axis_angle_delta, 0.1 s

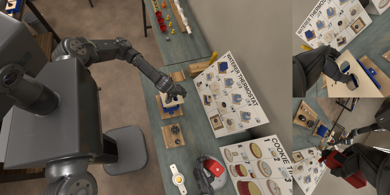R 494 -229 291, 79 56 -26, -58 82 0, 36, tips 19 10 104, 17 59 106, 2 57 106, -10 55 102, -24 83 88. L 488 132 138, -6 0 -100, -100 0 6, 63, tips 13 -3 104, 17 -78 105, 3 -78 105, -11 -78 102, -24 -83 88. Base. Camera 286 -184 953, 3 40 -92, 98 -20 -6

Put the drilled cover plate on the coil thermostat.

right position: 0.0 0.0 0.1; rotation: -1.00 -0.03 0.07 0.1; gripper: 2.1; thumb: -0.4 2.8 -0.7; index: 0.0 -1.4 -0.4; middle: 0.1 -0.9 -0.3; ring: 0.0 -0.3 -0.1; little: 0.0 0.0 0.0
left position: -0.5 -0.8 0.0; rotation: -0.51 0.85 -0.13 0.2; gripper: 4.8; thumb: 0.0 -1.6 0.0; index: 0.0 0.7 0.1; middle: 0.0 0.4 0.0; ring: 0.0 0.2 0.0; little: 0.1 0.0 0.0
base: 0.0 0.0 0.0
